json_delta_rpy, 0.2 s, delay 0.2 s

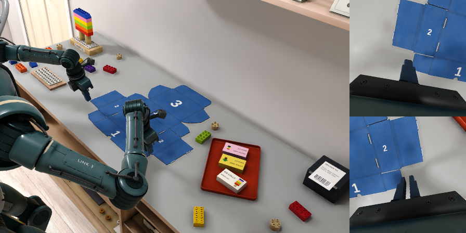R 483 -216 64, 25 0 -97, -1 -100 0, 10. L 489 195 67, 25 0 -97, -1 -100 0, 0. Base. Camera -123 -966 954, 55 57 -61, 73 -68 3

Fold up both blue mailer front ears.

{"right": {"position": {"x": 0.5, "y": 2.2, "z": -22.4}, "grip": 0.00}, "left": {"position": {"x": 0.3, "y": -1.6, "z": -22.9}}}
